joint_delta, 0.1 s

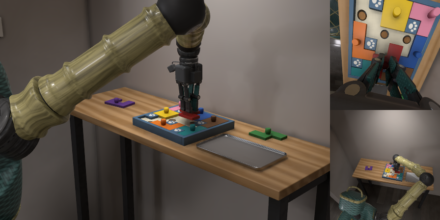R joints 139 41 37 104 -58 -70 -37, 728 -278 87, 1 -1 -100, 97 -23 1, 15. Torso joints 480. Base. Camera -530 -1276 597, 71 63 -31, 66 -75 -1

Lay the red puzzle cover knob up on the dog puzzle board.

R491499494504492515498495 B500500500
